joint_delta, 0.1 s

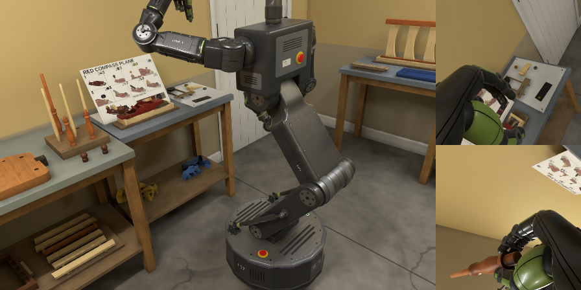R joints 12 33 -72 64 -130 -106 -19, 337 -234 858, -2 0 100, 95 33 2, 16, tips 14 26 124, 23 57 125, 5 57 125, -10 43 56, -22 41 51. L joints 102 33 -47 103 91 -100 38, 417 81 1256, -1 -11 -99, -80 59 -6, 40, tips 15 -19 124, 24 -74 125, 6 -74 125, -10 -40 66, -21 -39 59. Torso joints 406. Base. Camera -789 1046 1443, 66 -58 -48, -69 -72 -7

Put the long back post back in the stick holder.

R511440471492444525449485t503528490i497484493m501488494r501500500l500500500 L551505458503543490486501t500500501i500500500m500501500r500500500l500500500
